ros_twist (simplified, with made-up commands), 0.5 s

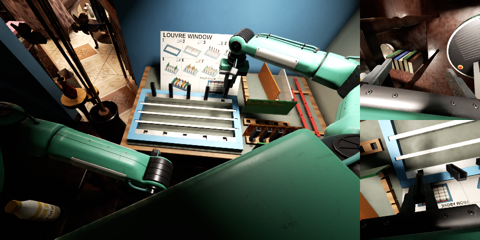R 561 -465 157, -1 0 -100, 52 86 0, 17. L 299 65 90, 16 46 -87, -66 -61 -44, 110. Base. Head -24 56. Camera 122 -31 713, 52 -23 -83, -40 -92 0

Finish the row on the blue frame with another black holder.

right_twist: {linear: {x: 0.003, y: 0.002, z: -0.017}, angular: {x: 0.00, y: 0.00, z: 0.04}}
right_gripper: {position: 0.000}
left_twist: {linear: {x: -0.001, y: 0.000, z: 0.000}, angular: {x: 0.00, y: 0.00, z: 0.00}}
left_gripper: {position: 0.110}
cmd_vel: {linear: {x: 0.000, y: 0.000}, angular: {z: 0.000}}
head: {pan: 0.00, tilt: 0.00}
